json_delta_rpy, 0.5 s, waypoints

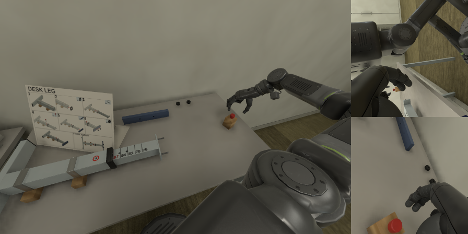R 280 -645 135, 0 0 -100, 85 52 0, 63, tips 15 8 124, 24 86 125, 6 86 125, -10 40 66, -22 40 59. L 215 390 174, 49 -57 -66, 77 64 1, 81, tips 15 2 124, 23 -94 125, 6 -95 125, -10 -41 66, -22 -40 59. Base. Head -37 42. Camera 77 -51 579, 56 -45 -70, -61 -79 3

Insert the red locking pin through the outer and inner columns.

{"right": {"position": {"x": 1.9, "y": 1.5, "z": -0.7}, "rotation": {"roll": 0.2, "pitch": 0.0, "yaw": -0.2}, "thumb": {"thumb_x": 0.0, "thumb_y": 0.3, "thumb_z": 0.0}, "index": {"index_x": 0.0, "index_y": -0.2, "index_z": 0.0}, "middle": {"middle_x": 0.0, "middle_y": 0.3, "middle_z": -0.2}, "ring": {"ring_x": 0.0, "ring_y": 0.0, "ring_z": -0.4}, "little": {"little_x": 0.2, "little_y": -0.1, "little_z": -0.6}}, "left": {"position": {"x": 0.2, "y": -0.3, "z": 0.0}, "rotation": {"roll": -0.1, "pitch": 0.1, "yaw": 0.0}, "thumb": {"thumb_x": 0.1, "thumb_y": 0.8, "thumb_z": 0.2}, "index": {"index_x": 0.0, "index_y": -0.9, "index_z": 0.0}, "middle": {"middle_x": 0.1, "middle_y": -0.6, "middle_z": 0.2}, "ring": {"ring_x": 0.0, "ring_y": 0.0, "ring_z": 0.2}, "little": {"little_x": 0.3, "little_y": 0.1, "little_z": -0.6}}}
